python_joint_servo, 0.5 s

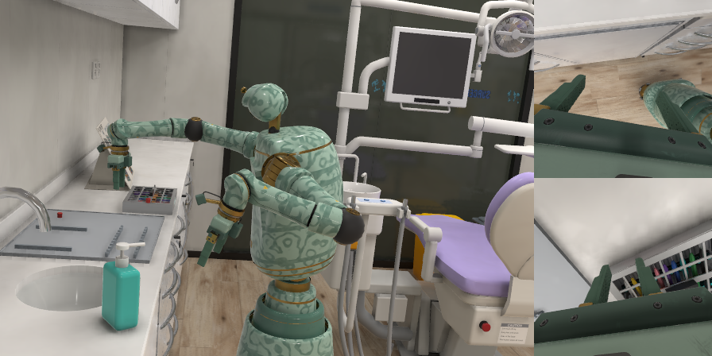R joints 114 29 -108 54 139 -104 70, 655 -281 88, -2 0 -100, -25 -97 0, 38. L joints -53 56 79 139 122 -104 28, 304 445 82, 32 -11 -94, -34 -94 0, 110. Torso joints 230. Base. Camera 333 1950 600, -10 -98 -19, -99 9 9
right.servo_j([1.982, 0.506, -1.884, 0.945, 2.418, -1.822, 1.229])
right.gripper.move(0.038)
left.servo_j([-0.928, 0.969, 1.374, 2.427, 2.124, -1.812, 0.494])
left.gripper.move(0.110)
torso.move(0.230)
base.move(0.000, 0.000, 0.000)

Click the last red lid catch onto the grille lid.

right.servo_j([1.971, 0.492, -1.880, 0.911, 2.405, -1.814, 1.214])
left.servo_j([-0.928, 0.969, 1.373, 2.426, 2.124, -1.811, 0.493])
